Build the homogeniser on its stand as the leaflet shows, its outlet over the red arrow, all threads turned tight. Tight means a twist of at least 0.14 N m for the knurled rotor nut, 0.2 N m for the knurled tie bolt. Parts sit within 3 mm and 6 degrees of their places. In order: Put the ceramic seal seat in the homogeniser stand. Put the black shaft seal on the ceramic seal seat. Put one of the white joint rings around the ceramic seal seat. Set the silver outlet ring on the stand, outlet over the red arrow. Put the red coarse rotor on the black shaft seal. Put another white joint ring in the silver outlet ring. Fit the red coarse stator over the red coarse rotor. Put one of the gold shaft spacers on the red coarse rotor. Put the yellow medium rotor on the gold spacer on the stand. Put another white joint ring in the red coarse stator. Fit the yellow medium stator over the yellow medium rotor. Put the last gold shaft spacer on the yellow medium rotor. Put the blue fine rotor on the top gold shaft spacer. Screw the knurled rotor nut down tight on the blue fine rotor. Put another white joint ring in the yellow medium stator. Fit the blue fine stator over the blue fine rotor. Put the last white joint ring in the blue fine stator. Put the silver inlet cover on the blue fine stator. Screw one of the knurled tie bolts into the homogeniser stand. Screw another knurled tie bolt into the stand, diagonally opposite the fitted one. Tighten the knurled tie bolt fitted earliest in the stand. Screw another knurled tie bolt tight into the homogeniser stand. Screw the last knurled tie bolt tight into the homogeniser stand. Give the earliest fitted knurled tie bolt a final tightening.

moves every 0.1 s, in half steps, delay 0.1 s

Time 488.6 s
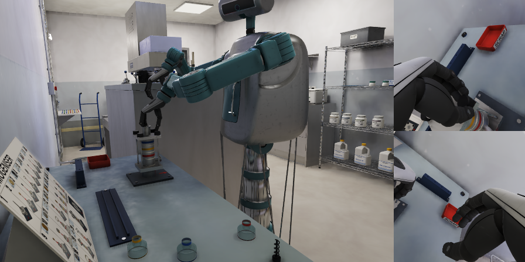C510 R451509571500600500404500472038t514520624i524573625m507573625e492484646 L450543532500600500599500485017t517470624i524438625m506438625e500497459

L499500496500614500500i498513495
L497498497500600500500t501472489i498515495m500515494
L497498497500594500500t500483494i498509497m500509496e496470485
L497498497502590499500t500497499i500501499m500502499
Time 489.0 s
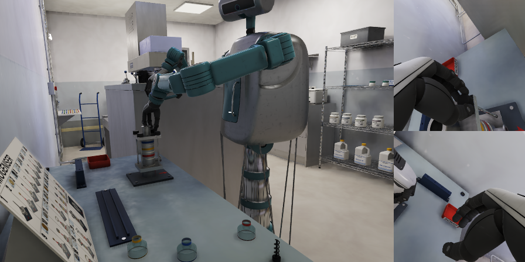C510 R451509572500600500404500472038t514520624i524573625m507573625e492484646 L450543532500600499568499427016t517469624i524438625m506438625e501493451

L497498497502586499500t500501500i500499500m499499500
L498498499502556499500t500501500i500499500m500498500
L498500501500492500500t499502500i499499500
L500500500500440500500e509504479
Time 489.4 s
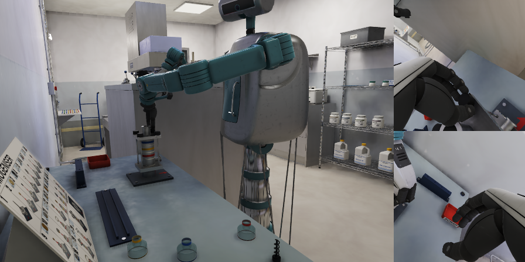C510 R451510572500600500404500472038t514520624i524573625m507573625e491484646 L449543531500600499533499406021t518471624i524435625m506436625e500491453

L502500499500416500500m500499500e516528483
L501500502500406500500
L498500501501398502500
L498498501501388502500
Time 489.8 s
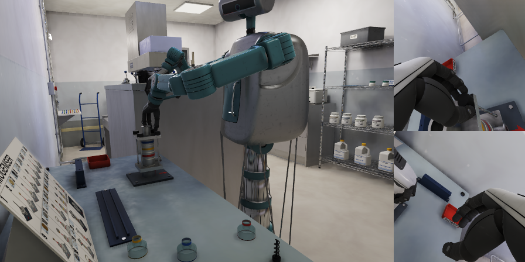C510 R451509572500600500404500472038t514520624i524573625m507573625e492484646 L450543531501600499578499437022t517472624i524434625m506435625e502495451

L499498502501380502500t498498500i500502500m501502500
L499500502500376500500t498499500i500504500m501505500
L501500504498392501500t498500500i500504500e488506595
L501500502498474501500i500504500m500504500
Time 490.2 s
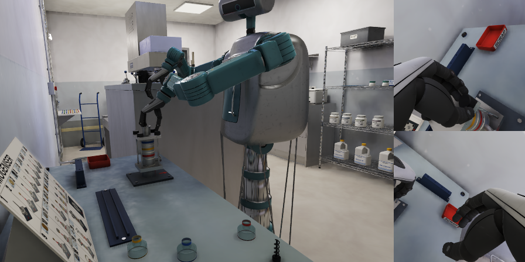C510 R451509572500600500404500472038t514520624i524573625m507573625e492484646 L449543532501600501599499516021t515473624i524437625m506438625e500500464

L500500500498564501500t501493498i500502499m500503498
L501502498499614498500t502481495i499507498m499508496e509480408
L503502497500622500500t502470490i498511496m499512494
L499500498500612500500t501470489i498513495m499514494
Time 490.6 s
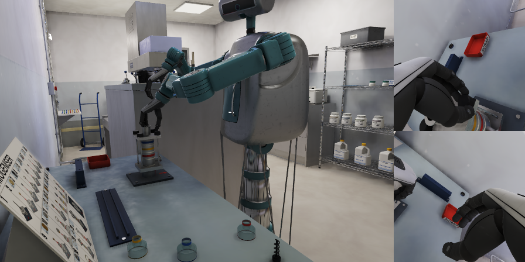C510 R451509571500600500404500472038t514520624i524573625m507573625e492484646 L450543532500600500596500473017t517470624i524438625m506438625e500498459

L499500498500600500500i497515494m499515493
L498500499502594499500t500482494i498509497m500510496e495468483
L497500497502590499500t500497499i500501500m500502499
L497500497500586500500t500501500i501499500m501499500
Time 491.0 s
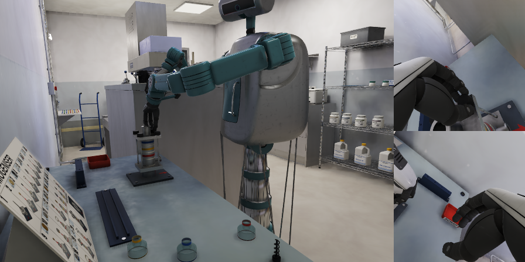C510 R451509572500600500404500472038t514520624i524573625m507573625e492484646 L450543532500600500555500417016t517469624i523438625m505438625e501493451

L498500499502556499500t499500500
L500500500502490499500t499501500i500501500m500499500
L502500499500436500500t499501500i499500500m500498500e509508481
L502500499500414500500t500503500i499497500m500496500e513522486
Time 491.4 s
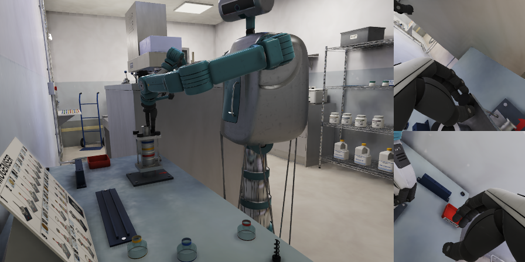C510 R451510572500600500404500472038t514520624i524573625m507573625e491484646 L449543531500600500540500408020t517471624i525435626m506437625e500492452

L500500500500408500500i499497499
L498500501500402500500t498497500i500501500m501500500
L499498502500392500500t498495500i500501500m501500500
L499498504501392502500i500499500
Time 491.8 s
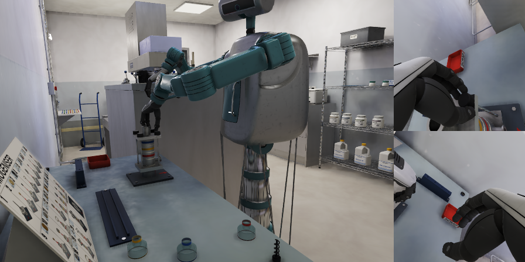C510 R451509572500600500404500472038t514520624i524573625m507573625e492484646 L450543531501600500588499453023t516472624i524434625m506434625e502496452

L501498502501430502500t500499500i500501500m500501500
L502500501501482502500t502488497i499507499m499506498
L504500499498528501500t503477492i498513497m499511496
L503500497498558501500t504470487i498515495m499514494
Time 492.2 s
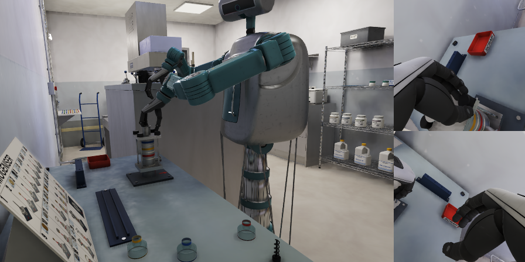C510 R451509572500600500404500472038t514520624i524573625m507573625e492484646 L450543532500600500599500483018t515469624i523436626m506436625e501499458

L501500498500574500500t503472488
L501500498499582498500t501472488i498517494m500513494
L502500499499584498500
L502500499502578499500t499473489e497474482
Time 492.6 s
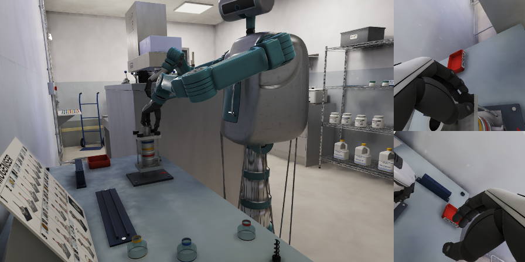C510 R451510572500600500404500472038t514520624i524573625m507573625e492484646 L450543531500600499575500434016t518467624i524435626m506437624e502496451

L502498499502550499500
hold
Lt496474489
L505498503
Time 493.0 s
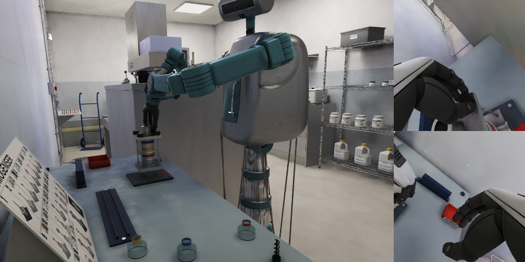C510 R451510572500600500404500472038t514520624i524573625m507573625e492484646 L449543531499600500560500420016t520467624i524435626m506437624e502494450

hold
Lt497486495i499509497m500507497
Lt501500500i500500501m500501500
Lt500501500i500499500m500499500
Lt500501500i500499500m500498500
Lt500502499i500498499m500498499
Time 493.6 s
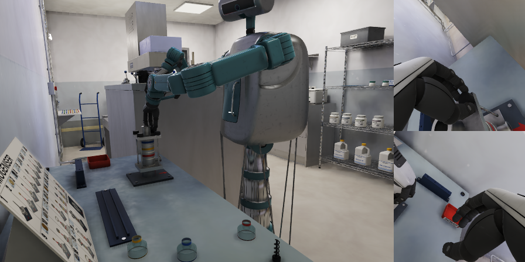C510 R451509572500600500404500472038t514520624i524573625m507573625e492484646 L450543531500600500559500419020t520468624i525432626m506435625e502493450

L502500501500502500500t500502500m500498500
Lt500502500i500498500m500498500
Li499500500
L501500502499480498500t500502500m500498500e503512503
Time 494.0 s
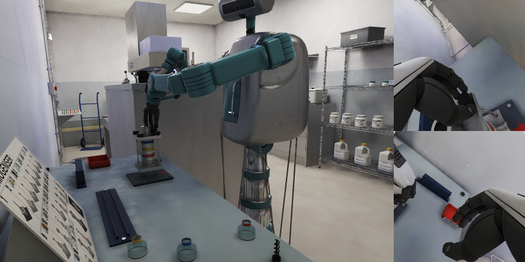C510 R451509572500600500404500472038t514520624i524573625m507573625e492484646 L450543531499600500559500419024t520470624i525430626m506433625e502493450

L499502502499442498500
L495502504500410500500t495500501i500504500m501502501
L495500504500392500500t496498501i500506500m501507501
L497498503501390502500t496495500i500508500m500511500
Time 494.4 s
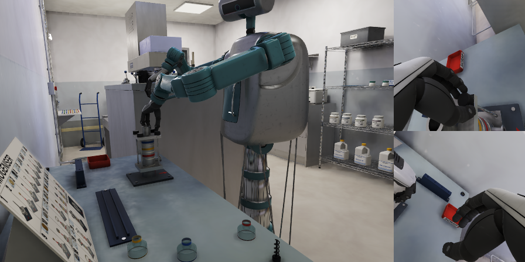C510 R451509572500600500404500472038t514520624i524573625m507573625e492484646 L450543531501600500593499462023t516472625i524434626m507434626e502498455

L501498502499430502500t499500500m500506500
L504498501499480502500t500497499i500501499m500501499
L506500498498528501500t503485496i499505498m500506497
L505500496500558500500t504474491i498511496m499512494
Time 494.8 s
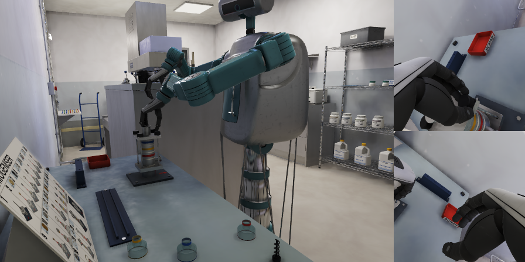C510 R451510572500600500404500472038t514520624i524573625m507573625e491484646 L450543532500600500599500488020t514471625i524437626m507437626e501500460

L503500497500574500500t504469487i497516494m499517492
L502500499500582500500t502471488i497517494
L502498499499584498500t499472488i497518493
L504498501500580500500t496473489m499514493
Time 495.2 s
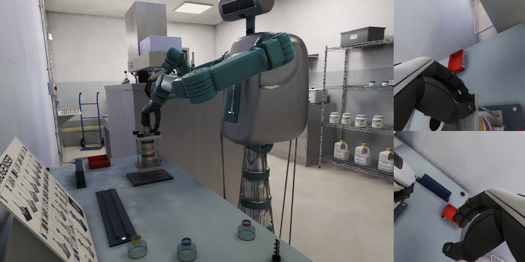C510 R451510571500600500404500472038t514520624i524573625m507573625e491484646 L450543531500600500580500440015t522467624i523435626m506439625e502498452

L505498503502552499500t493473489i498520493e496482493
L507498502502522499500
Lt491474489
hold
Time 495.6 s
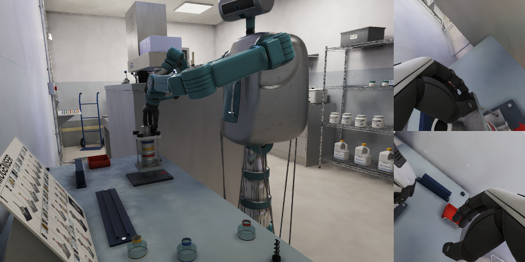C510 R451510572500600500404500472038t514520624i524573625m507573625e492484646 L449543531499600500559501419013t523466624i525435626m504440625e502494450

Lt489475489
Lt495487496i498510497m501507497
Lt501500500i499500500m501500500
Lt500501500i500499500m500499500
L505498503t500502500i500499500m500498500
Lt499502500i500499500m500498500
Lt500503500i500498500m500498500
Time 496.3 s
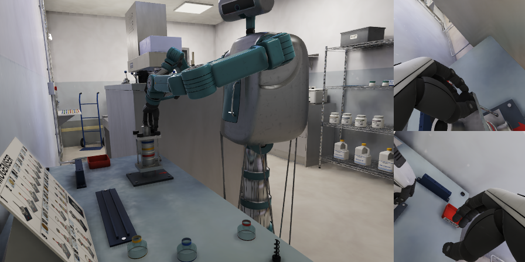C510 R451510572500600500404500472038t514520624i524573625m507573625e491484646 L450543531499600500559501419017t524468624i526432626m504438626e502494450

Lt500503500i500497499m500497499
Li500498500
Li500501500
Li500501500
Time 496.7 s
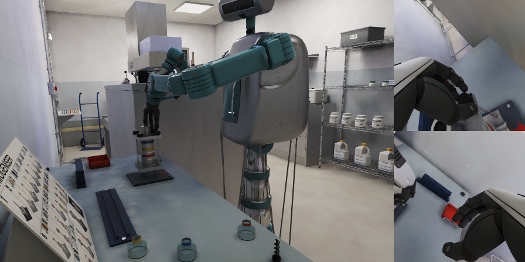C510 R451509572500600500404500472038t514520624i524573625m507573625e492484646 L450543531500600500558500419024t523471624i525430626m504434625e502494450

L498500501500478500500t497502500i499501500m501497500e503510503
L497500503499438498500t494503501m501496500
L497500503499408498500t492499501i499505500m502502501
L497500503498390501500t494497500i499507499m502504500
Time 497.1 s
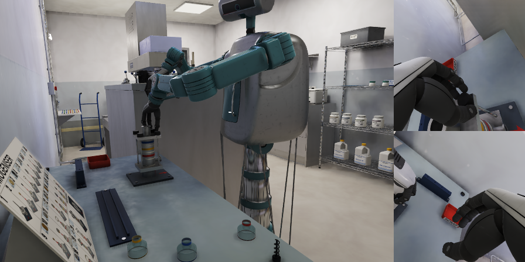C510 R451509571500600500404500472038t514520624i524573625m507573625e492484646 L450543531501600500579499438027t519473624i525431626m505431625e502496451

L497498503499392502500t497495500i499507499m501510500
L501498502501434504500t499495500i500502500m500505500
L502498499501486502500t501499500m500500499
L503500497498532501500t503487496i499505498m500504497
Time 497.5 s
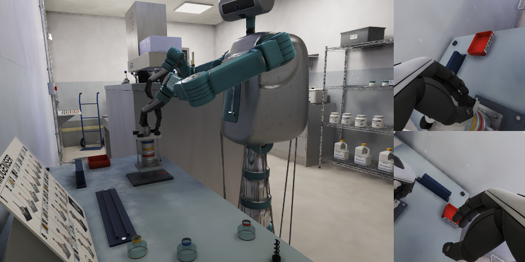C510 R451510572500600500404500472038t514520624i524573625m507573625e492484646 L450543532500600501599500490020t514471625i524436626m506436626e501501460

L503500497498560501500t504479492i498511496m500510495
L503500497500574500500t503478492i498512496
L502500499500580500500t501478491i498514495m499511495
L502500501500584500500t498476490i497517494m499512495
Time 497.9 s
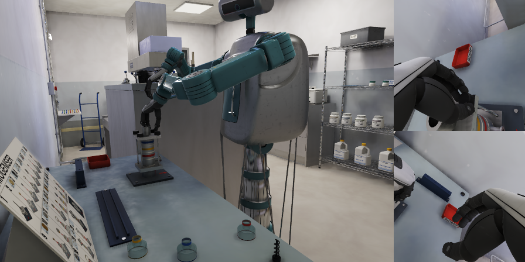C510 R451510572500600500404500472038t514520624i524573625m507573625e492484646 L450543531500600500587500451016t520468624i524435626m506438624e502499454

L504498501502576499500t496474489i497519494m500512495
L504498501502548499500t493475489
Lt491475489i497520493
Lt490475490
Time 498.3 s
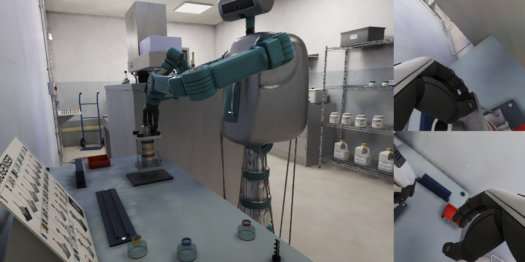C510 R451510572500600500404500472038t514520624i524573625m507573625e492484646 L449543531499600500559501419014t524466623i524434626m505440624e503496450

Lt489475489
Lt492476490i498520493m500509495
Rt501503500i500499500m500499500 L505498505t495488496i499510497m500504498
Rt501507499i500497499m499497499 L504498505t501500500i499500500m501500500
Rt501502500i500499500m500499500 L502498506t501501500i499499500m500499500
Rt500499500 L500498506t500501500i500498500m500498500
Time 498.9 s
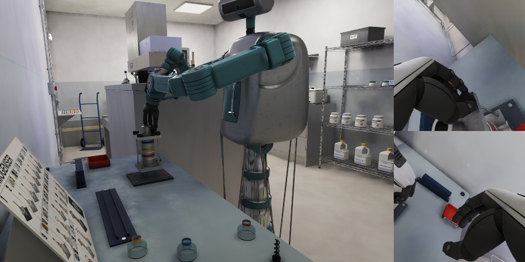C510 R451509571500600500404500472032t515524624i524571625m506571625e492484646 L449543531499600500559501419016t523468624i523433626m505440624e502496450

Rm500501501 L500482506t500501500i500498500m500497500
L499458504499500498500t500502499i500496500m500496500
R498502492500492500500 L499438498t496508500i500494500m501491501e490462494
R493504481500482500500 L501432489500498500500t494508500i500497499
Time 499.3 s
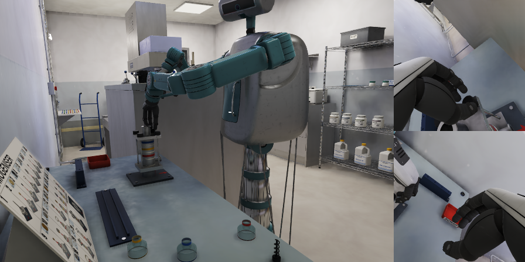C510 R451509572500600500404500472035t515522624i524572625m506572625e492484646 L449539532500600500558500419021t523470624i523431626m505436625e501494451

R488508464500466500500 L501442466500494500500t494506500i501499499
R481512449500452500500 L501458437499488498500t496503501m501498500
R476516438500440500500 L498476407499482498500t497501501
R474520430500434500500 L499492386500476500500
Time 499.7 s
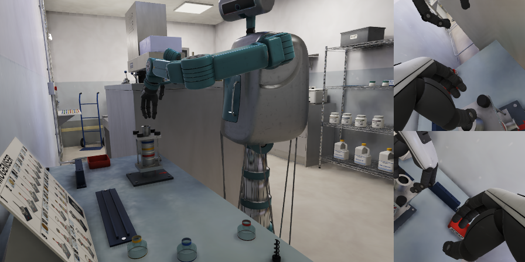C510 R448511563500600500416500446035t515522624i524572625m506572625e488487642 L449526523500600500563500423035t517478624i524428625m506429625e504487441

R475522426498430501500 L500504375500474500500t499500500
R474524424498428501500 L502510375500476500500e559496421
R472526425500426500500 L501514379499478498500
R470528425501426502500 L501518385499478498500
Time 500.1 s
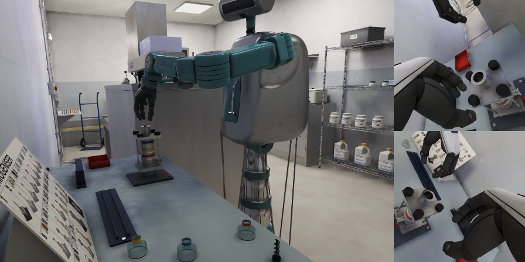C510 R443516550501600500447500415035t515522624i524572625m506572625e483490633 L449527500499600500575501433035t515478625i524428625m506429625e513487428

R472532425499428502500 L500518404500480500500
R473536427499428502500 L501514431500486500500
R474540432499434502500 L499508461500492500500
R477544442500442500500
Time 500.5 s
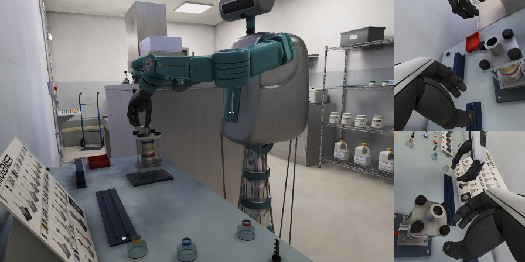C510 R437522534500600500497500400035t515522624i524572625m506572625e475492614 L449530480500600500583501444035t515478625i524428625m506429625e523487418

R482546457500456500500
R488544472501472502500
R494532487501486502500
R499516496501494502500
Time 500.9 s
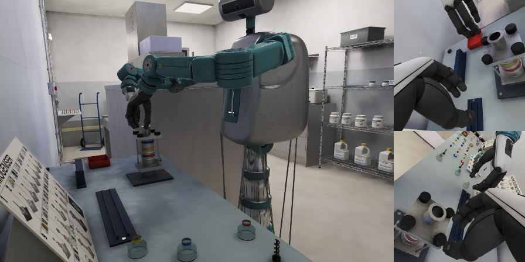C510 R434531524501600500530500405035t515522624i524572625m506572625e472493596 L449531478500600500584500445035t515478625i524428625m506429625e524487417

hold
hold
L502500499
hold
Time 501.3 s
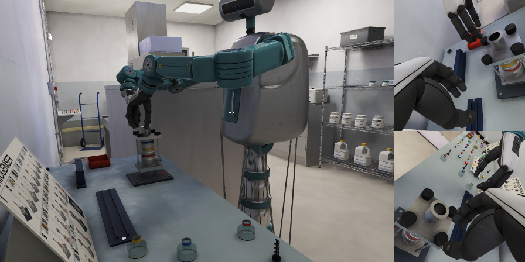C510 R433533524500600500532500405035t515522624i524572625m506572625e472493595 L449531478500600500584500445035t515478625i524428625m506429625e524487417

hold
R498498501
hold
hold
hold
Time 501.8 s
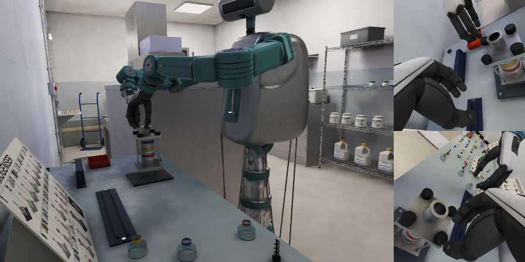C510 R433533524500600500532500405035t515522624i524572625m506572625e472493595 L449531478500600500584500445035t515478625i524428625m506429625e524487417

R500510500500510500500
R500518500500520500500
R500526500500526500500
R500528500500530500500t500502500i500498500m500497500
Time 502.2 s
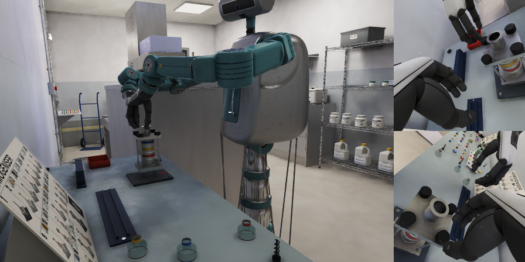C510 R433536524500600500521500402035t515522624i524572625m506572625e473496598 L449531478500600500584500445035t515478625i524428625m506429625e524487417

R500530500500532500500t500503500i500499500m500498499
R502528499498532501500t501512498i499495499m500494498e509516531
R502524499498526501500t500501500i500499500m500499500
R501518502500520500500t500507499i500496500m500496500
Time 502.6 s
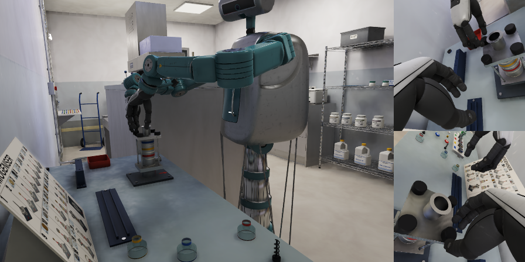C510 R433542524500600500501500400025t516528623i523569625m506568624e474499602 L449531478500600500584500445035t515478625i524428625m506429625e524487417

R500510500t500506499i500496500m500496500
Rt501508498i500495499m500495498
Rt501509498i500495499m500495499
Rt501510498i500496499m500496499
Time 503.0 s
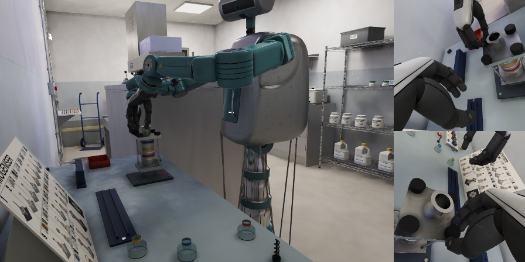C510 R433543524500600500494500400019t515530623i524565625m506563624e475500604 L449531478500600500584500445035t515478625i524428625m506429625e524487417

Rt501510497i499496499m500496499
R502500499500506500500t501512497i499495499m500495499
R501502502500534500500t501514497i499494499
R502502506500562500500t502514496m500494498
R504502505500578500500t503516495i499492498m499493497
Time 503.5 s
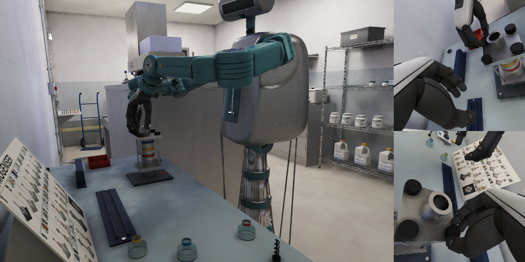C510 R433543524500600500472500404017t513532623i524564625m507564625e476501608 L449531478500600500584500445035t515478625i524428625m506429625e524487417

R501502504500582500500t505517495i499491497m499490496
R502502501500584500500i498490497m499489496
R502500501500578500500t509517495i498490497m500488496
R502500499500550500500i497488497
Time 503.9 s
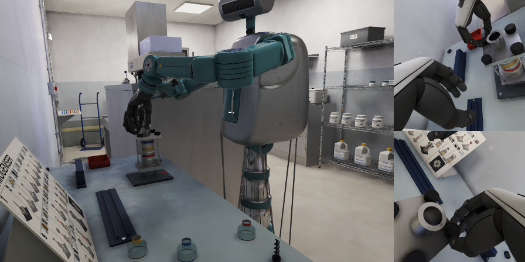C510 R433543525500600500429500430014t510534623i525565625m506562624e478503609 L449531478500600500584500445035t515478625i524428625m506429625e524487417

R502500499500520500500t512517494i497487496m500489496
R506500498500504500500t511518493i497486495
Rt512519493i497485495
Rt512520493m499491496
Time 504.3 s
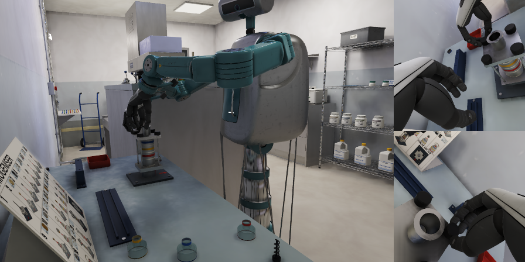C510 R433543525499600500419499442012t510535623i525565625m506560624e478505608 L449531478500600500584500445035t515478625i524428625m506429625e524487417

Rt506510497i498492498m500495498
Rt500500499i499500500m501500500
Rt500499500i500501500m500501500
Rt500498500i500501500m500502500
Rt501498501i500501500m500502500
Rt501497500i500502500m500502500
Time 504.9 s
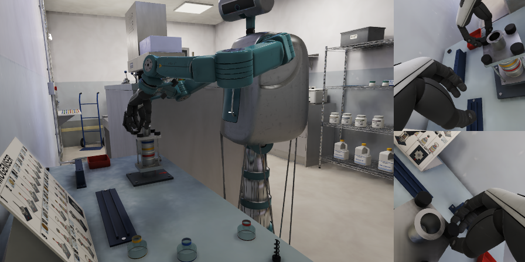C510 R433543525500600500419499442016t509533622i525567626m506562624e478505608 L449531478500600500584500445035t515478625i524428625m506429625e524487417

Rm500502500
Rt500499500
R501500498i500499500
hold
